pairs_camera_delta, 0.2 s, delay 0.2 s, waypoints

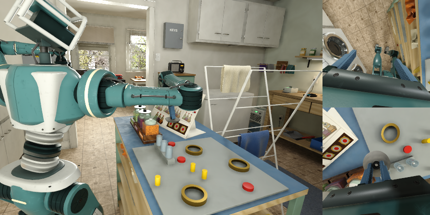R 60 44 981, 16 94 29, 22 25 -94, 21. L -571 -115 1080, -3 97 25, 97 9 -23, 110. Base. Camera 469, 3 -97 -25

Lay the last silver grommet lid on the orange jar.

R: position x=-84 y=-36 z=+65 rotation rx=+0.1 ry=-6.3 rz=-1.6 grip=-21 | L: position x=+0 y=+0 z=+0 | base forward=+0 left=+1 turn_left=+0.0
